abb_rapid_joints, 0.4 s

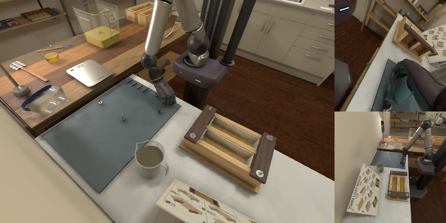R joints 39 29 22 129 41 41 -137, 345 16 4, 0 0 -100, 11 99 0, 9, tips 17 29 106, 18 64 107, 6 44 75, -10 41 66, -21 39 60. Torso joints 662. Base. Camera 848 344 625, -55 -35 -76, -59 81 5
MoveAbsJ [39.0,28.8,22.3,128.5,41.0,40.9,-137.4], vmax, fine, tool0;
g_MoveTo 9.3;
Set_thumb [17.3,29.5,106.3];
Set_index [17.6,64.0,107.4];
Set_middle [6.5,43.6,74.6];
Set_ring [-10.0,40.7,65.6];
Set_little [-21.5,38.9,59.8];
Set_torso [661.9];
Set_base [0.0,0.0,0.0];

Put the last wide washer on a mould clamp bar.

MoveAbsJ [39.0,28.7,22.3,128.6,41.0,40.8,-137.5], vmax, fine, tool0;
g_MoveTo 5.8;
Set_thumb [17.2,32.0,104.9];
Set_index [18.0,60.2,106.3];
Set_middle [6.5,43.6,72.0];
Set_ring [-10.0,40.7,63.6];
Set_little [-21.0,38.9,57.3];
